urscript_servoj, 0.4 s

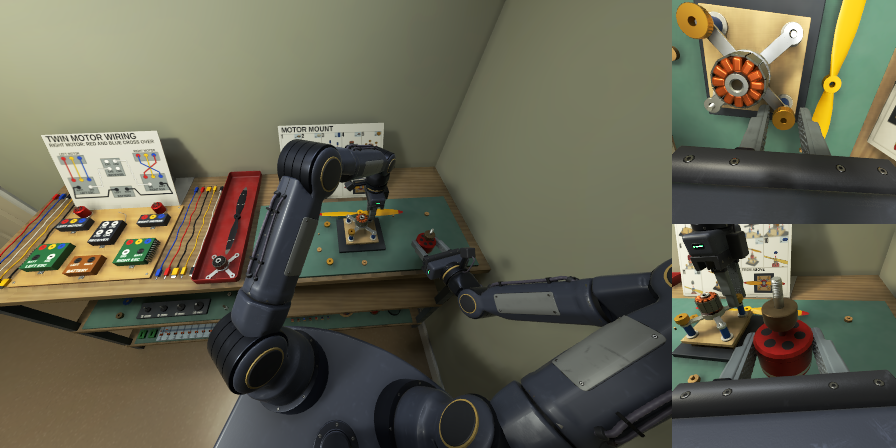R joints 19 42 11 130 -42 -53 -18, 504 -100 132, 78 57 -26, 59 -81 0, 57. L joints -19 57 -11 65 -12 63 133, 596 94 98, 0 0 -100, 90 43 0, 31. Torso joints 568. Base. Head 20 52. Camera 45 25 716, 58 21 -79, 35 -94 0
servoj([0.3379, 0.7364, 0.1865, 2.2648, -0.7292, -0.9241, -0.3085]) # right
rq_move(122) # right
servoj([-0.3233, 0.9949, -0.1903, 1.1360, -0.2033, 1.1043, 2.3293]) # left
rq_move(182) # left
set_torso([0.568])
set_base([0.000, 0.000, 0.0000])
set_head([0.3524, 0.9015])

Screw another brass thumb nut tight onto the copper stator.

servoj([0.3385, 0.7357, 0.1868, 2.2654, -0.7302, -0.9254, -0.3081]) # right
rq_move(145) # right
servoj([-0.3504, 0.9952, -0.2379, 1.1449, -0.1650, 1.0903, 2.5051]) # left
rq_move(254) # left
set_head([0.3504, 0.9012])
